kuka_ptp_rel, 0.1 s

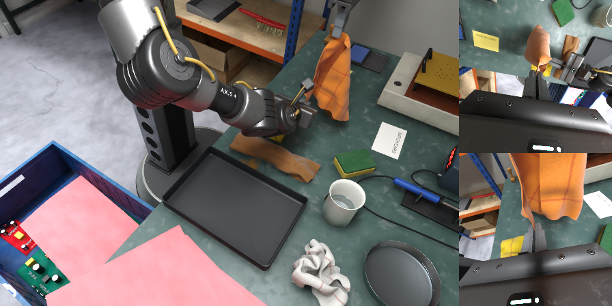R joints 45 20 -100 67 -9 22 38, 442 17 120, 1 88 -47, 100 -1 0, 2. L joints 92 9 -112 103 -69 -3 2, 459 77 319, 0 0 -100, -1 -100 0, 2. Torso joints 944. Base. Camera 637 -634 741, -35 51 -79, 83 56 0

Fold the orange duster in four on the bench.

R: GRIP(0.0)
L: GRIP(1.8)
